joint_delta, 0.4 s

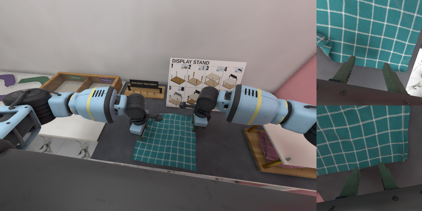R joints 96 32 -97 99 78 -78 -21, 464 -132 870, 0 1 -100, 100 0 0, 40. L joints 89 36 -94 113 71 -81 -17, 394 123 862, -1 -3 -100, -99 11 1, 60. Torso joints 473. Base. Head 8 50. Camera 145 11 1388, 64 9 -77, 14 -99 0

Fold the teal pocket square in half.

R478545474680441486643508 L475534482600458486604497 B500500500 E500500
